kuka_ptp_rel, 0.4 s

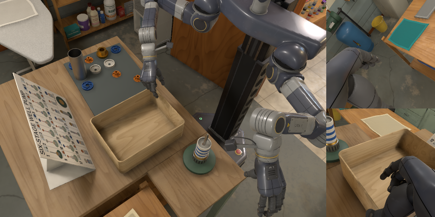R joints 71 89 -88 115 102 -49 21, 416 -132 165, -20 38 -90, 88 47 1, 43, tips 15 7 124, 15 86 126, 6 43 74, -10 40 66, -21 39 59. L joints 52 100 -61 69 51 -109 64, 556 437 331, -1 0 -100, -50 -87 0, 96, tips 15 12 123, 21 -106 124, 4 -106 125, -13 -107 122, -28 -104 102. Torso joints 581. Base. Camera 965 438 1126, -42 -41 -81, -74 67 5

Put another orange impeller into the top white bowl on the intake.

R: PTP_REL {A1 15.28, A2 -6.07, A3 2.44, A4 -8.17, A5 12.03, A6 -14.51, A7 -27.80}
R: GRIP(42.9)
L: PTP_REL {A1 -0.02, A2 -0.18, A3 -0.11, A4 0.08, A5 -0.09, A6 0.10, A7 0.09}
SET_torso({t1 1.4})
